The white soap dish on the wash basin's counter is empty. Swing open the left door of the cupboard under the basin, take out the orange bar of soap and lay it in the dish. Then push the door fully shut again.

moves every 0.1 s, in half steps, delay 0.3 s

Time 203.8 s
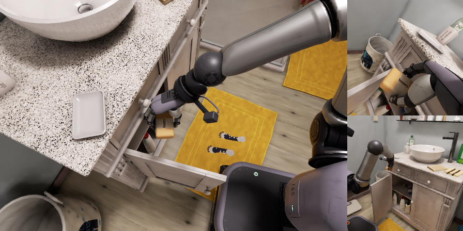C565 R489623302494597477400493497042t513509604i520564605m505565605r492536547e582552320

R462374505500484500500
R435380513500484500500
R410408523500486500500
R391442532
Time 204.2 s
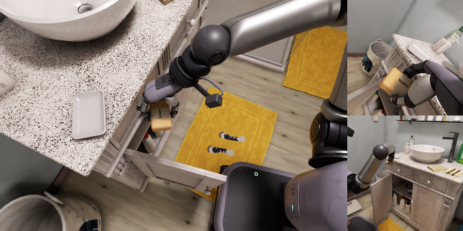C565 R486603302495597478401493489042t513509604i520564605m505565605r492536547e584558330

R394472534
R409492529
R438500521
R467500511
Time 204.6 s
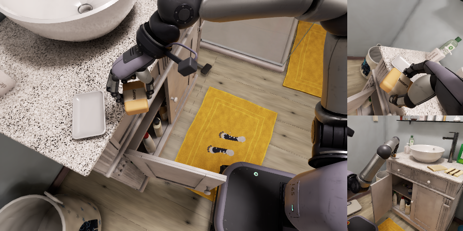C565 R473592306497597478402494483042t513509604i520564605m505565605r492536547e573560329

hold
hold
hold
hold
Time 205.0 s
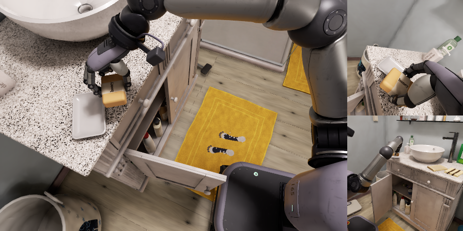C565 R463592310497597478402493483042t513509604i520564605m505565605r492536547e560565326

R486502490
R469506482
R447512471502502500500
R432516463504502501500
R428520462
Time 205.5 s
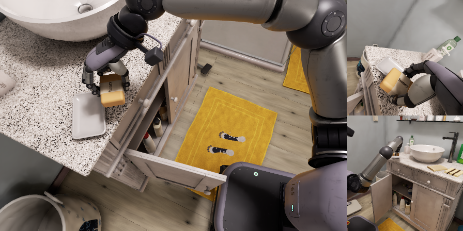C565 R462592310497597478402493483042t513509604i520564605m505565605r492536547e560565326

R432524463
R448530473502500502500
R465534481
R482536488
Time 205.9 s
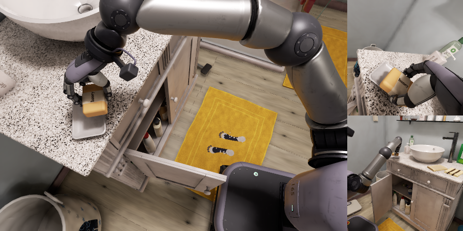C565 R451595305497598479402493484042t513509604i520564605m505565605r492536547e550569319

R493534493
R499524496
hold
hold
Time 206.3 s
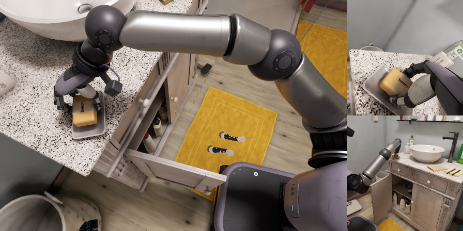C565 R445602302496598480402493484042t513509604i520564605m505565605r492536547e543574315

hold
hold
hold
Rt502514498i500493499m499494499
Rt501505500i500498500m500498500
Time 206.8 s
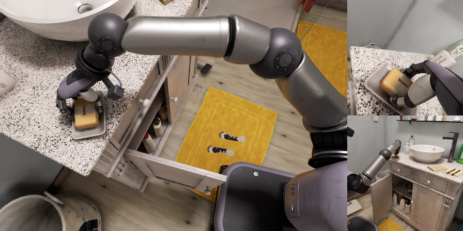C565 R445603302496598480402492484042t513509604i520564605m505564605r492536547e543574316

R500500498t500499500i500501500m500501500
Rt499498500i500502500m500502500
Rt499497500i500503500m500504500
Rt499496500i500504500m500505500
Rt500492500i500508500m500512500r500499504
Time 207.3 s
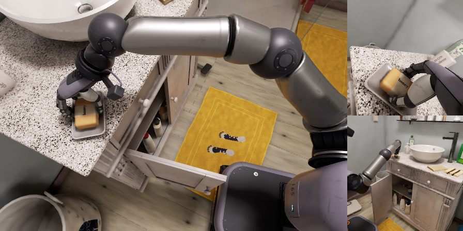C565 R445603302496598480402492484045t513508604i520566605m505565605r492536547e543574316

Ri500507500m500513501r500498505
Rt500491500i500505500m500514501r500498506
Rt499490499m500513501r500499505
Rt499490499m500513501
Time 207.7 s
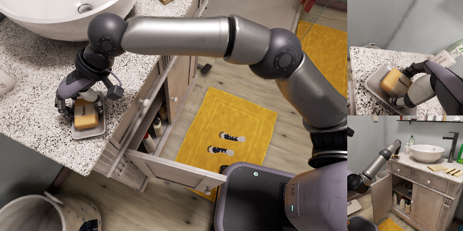C565 R445603302496598480402492484050t513507605i520572605m505568604r492535549e543574316

Rt500497499m500499500r500500502
Rm500495500
Rt500503500m500494500
Rt500505500
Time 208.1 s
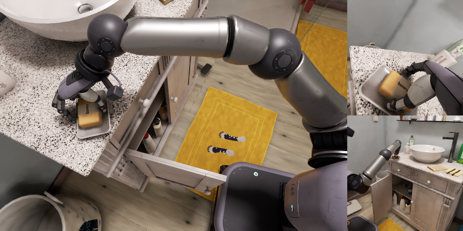C565 R445603302496598480402493484068t512498604i520575605m505582605r492534554e543574316

hold
hold
R500496500
hold
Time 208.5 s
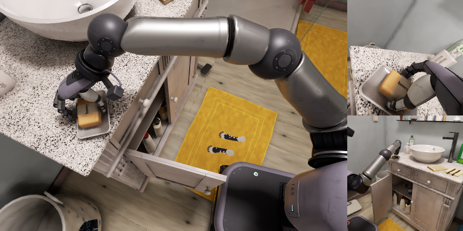C565 R445603302496598480402493484061t512501604i520575605m505576605r492534555e543574316

R500494498
R500492498
R502486498
R502480498t500497501i500504500m500503500
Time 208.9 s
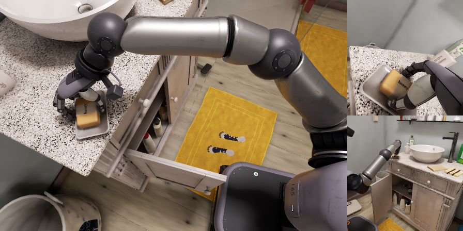C565 R445603302496598480402493484060t513503604i520575605m505576605r492534555e543574316

R502468498t500489500i500512500m500511500
R506458497t500487499m500514500
R523450495i500507499m500510500
R546448493i500503499
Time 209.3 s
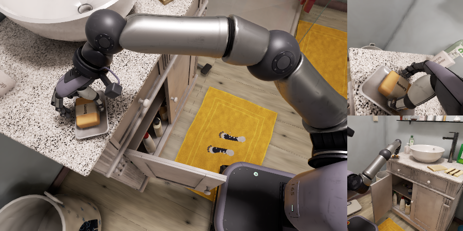C565 R445600302496598480402493484069t512498605i520581606m505580606r492534555e542574315

R568454492
R577464491
R572476492
R557484492
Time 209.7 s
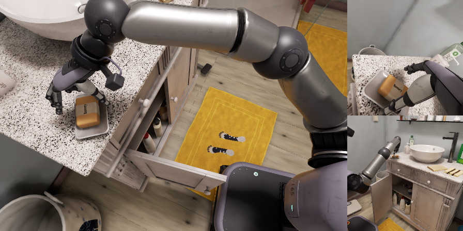C565 R450593301496598480402493484081t512490603i520588605m505589606r492534555e547569316

R536492495
hold
hold
hold
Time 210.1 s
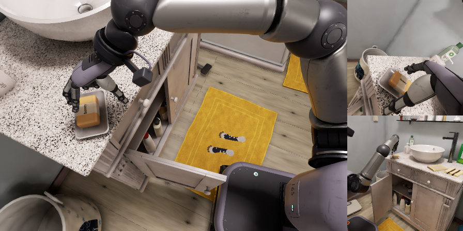C565 R460590300496598480402492484081t512489603i520588605m505590606r492534555e556563319

R502498498
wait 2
R518506485501500494500
R536516472500498488500e519490505
R557530447499496480500
R568540427498496474500
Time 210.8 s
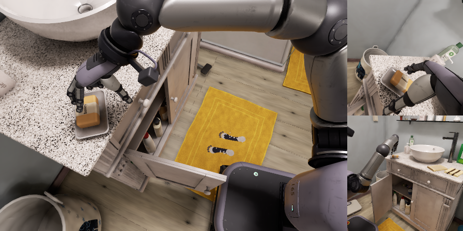C565 R462590300497598480402493484081t512489603i520588605m505590606r492534555e559562319

R567548403498496470500
R559556388497498468500
R550568384497502468500
R545582392499510468500
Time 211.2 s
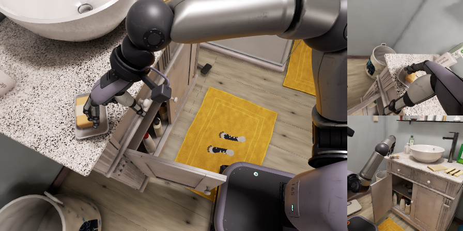C565 R470595292507598479402503482081t512489603i520588605m505590606r492534555e562560319

R544602413502520471500
R543620435506530475500
R542632457509538480500
R540638472512544482500
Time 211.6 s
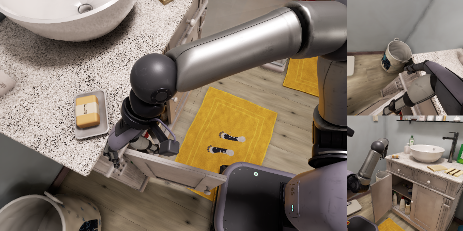C565 R478606274524595478403520484081t512489603i520588605m505590606r492534555e562557312

R540640480512542486500
R534642487512538486500
R528642498509528491500
R522640509507518493500
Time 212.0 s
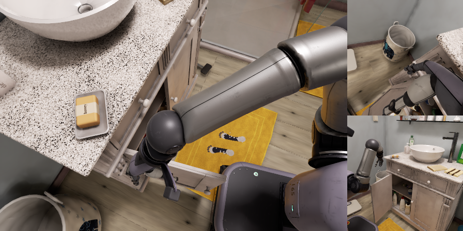C565 R485627266530592477405532505081t512489603i520588605m505590606r492534555e561554302

R518624528504510497500
R521600545
R530566556503502506500
R541536559506502511500
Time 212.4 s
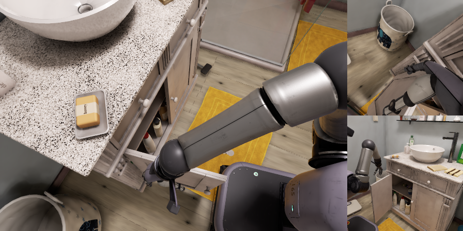C565 R490650266532592476410537521081t512489603i520588605m505590606r492534555e556557292

R549518556509504517500
R555512557511506521500r500500501
R553508557513506522500
R552508563514506524500
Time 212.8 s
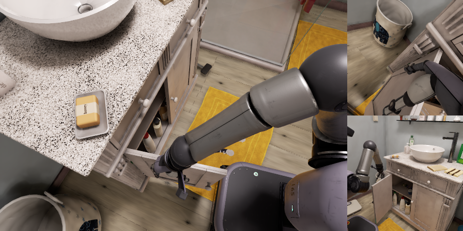C565 R494661275529593478409533523081t512489603i520588605m505590606r492534555e553559292

R547508572514506524500
R540508579514506524500
R531510584514504524500
R521510590516504524500
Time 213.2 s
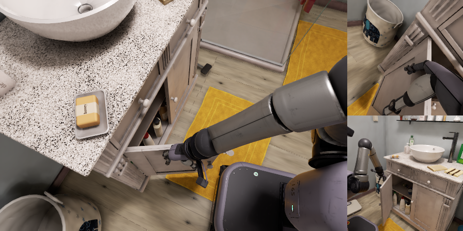C565 R503663286514598485406518529081t512489603i520588605m505590606r492533556e560554285

R510510596516504524500
R500510599516504524500e465518521
R489510603514504524500e458522545
R479512604514506526500e453526553
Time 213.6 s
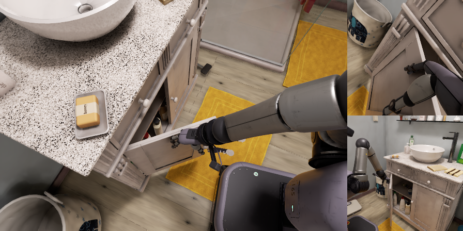C565 R507665300500600492405503532081t512489603i520588605m506589606r492533556e560555283

R467512606516506526500m499501499
R460512603516504526500
R457512593516504524500
R460510583515502522500
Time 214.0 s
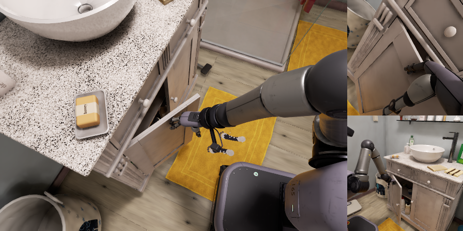C565 R504667317486599500407487534081t512489603i520588605m506589606r492533556e553559291

R463510566513502518500
R467506551510502515500
R469504539506502511500
R472502526
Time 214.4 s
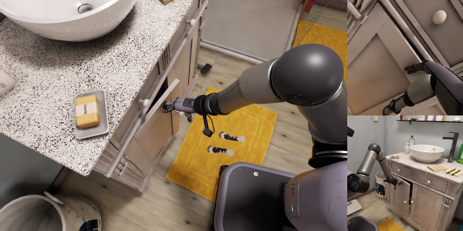C565 R498668331475597508409474533081t512489603i520588605m505590605r492533556e547564297

R480500515
hold
R496498501
hold
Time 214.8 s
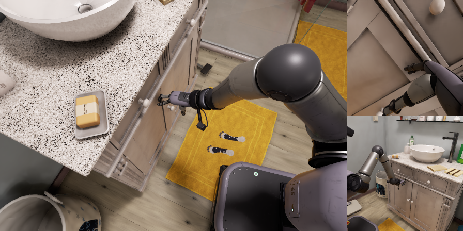C565 R492669337470595511411468533081t512489603i520588605m505590605r492533556e543568301

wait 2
R515492494499498494500
R531484487498494486500
R552476480497492480500
R569470472495492479500
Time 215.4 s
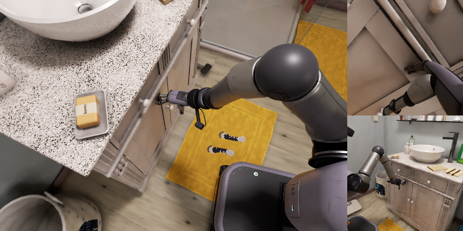C565 R492669338470595511411468533081t512489603i520588605m505590605r492533556e543568302

R576468469495492479500
R574468469495492477500
R563472475497490476500
R548476481497490476500
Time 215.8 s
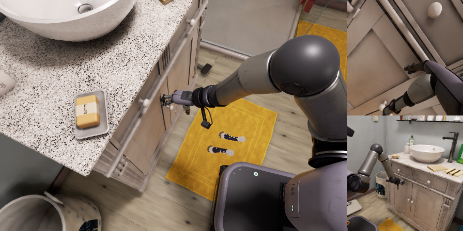C565 R498667335477597509408476531081t512489603i520588605m505590605r492533556e549563301

R531484487
R515490494499496490500
hold
hold
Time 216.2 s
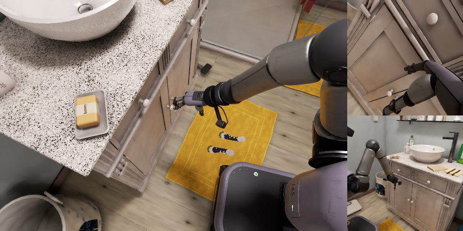C565 R509662331489599505404488526081t512489603i520588605m505590605r492533556e560555301

hold
hold
hold
hold
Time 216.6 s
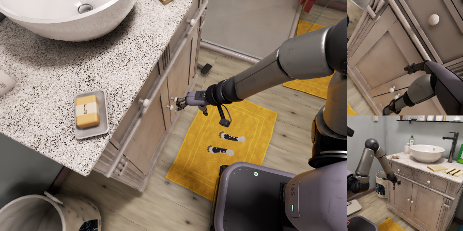C565 R512661330494600504403493525081t512489603i520588605m505590605r492533556e563553302

hold
hold
hold
hold
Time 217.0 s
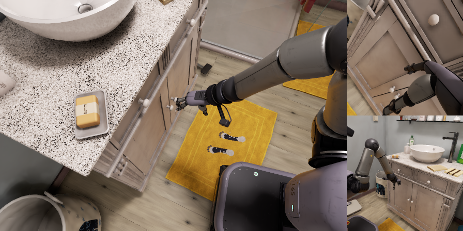C565 R511661330494600504403493525081t512489603i520588605m505590605r492533556e563553302

hold
hold
hold
hold
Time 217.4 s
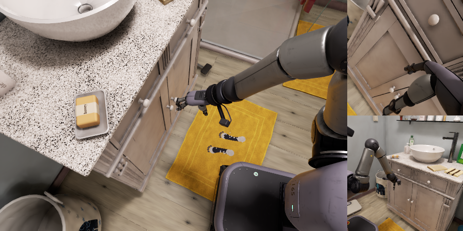C565 R511661330494600504403493525081t512489603i520588605m505590605r492533556e563553302

done
